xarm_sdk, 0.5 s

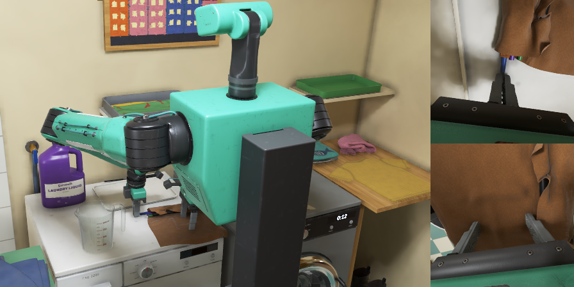R 459 -65 14, 1 9 -100, 99 -12 0, 83. L 580 89 17, 6 -1 -100, -99 13 -6, 3. Base. Camera -1005 691 991, 80 -47 -38, -49 -87 5
right.set_servo_cartesian([459.0, -64.8, 13.9, 179.9, -5.4, 83.3])
right.set_gripper_position(639)
left.set_servo_cartesian([579.7, 88.9, 17.0, -176.6, 0.1, -97.5])
left.set_gripper_position(22)
base.move(0.0, 0.0, 0.0)

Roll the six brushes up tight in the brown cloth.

right.set_servo_cartesian([458.5, -64.8, 11.0, 180.1, -5.4, 83.2])
right.set_gripper_position(662)
left.set_servo_cartesian([578.9, 76.7, 17.0, -176.7, 0.1, -97.5])
left.set_gripper_position(50)
